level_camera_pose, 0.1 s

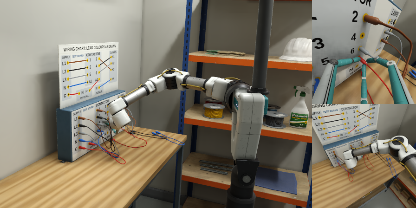R -238 572 1732, -28 41 87, 94 28 18, 19, tips 0 -20 200, 11 10 199, -12 7 199. Base. Camera 1525, 1 24 97, 100 -5 0
R440643683472541587594528518019t500500500i500500500m500500500 B500500500

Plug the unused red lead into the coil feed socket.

R442643683472541587594528517035t500502499i516502500m490506500
